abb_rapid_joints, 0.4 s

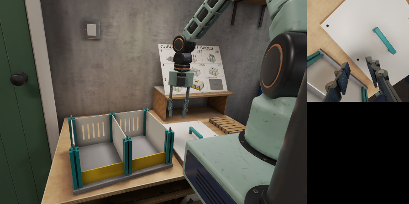R joints 31 38 36 111 -33 41 51, 486 -18 157, 0 1 -100, -44 -90 -1, 40. Torso joints 403. Base. Camera -166 328 453, 89 -32 -33, -32 -95 4
MoveAbsJ [30.9,38.4,35.6,111.3,-32.7,40.8,50.7], vmax, fine, tool0;
g_MoveTo 40.0;
Set_torso [402.8];
Set_base [0.0,0.0,0.0];

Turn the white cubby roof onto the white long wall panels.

MoveAbsJ [38.4,42.7,37.2,111.5,-40.0,39.5,33.5], vmax, fine, tool0;
Set_base [-0.1,0.0,0.0];
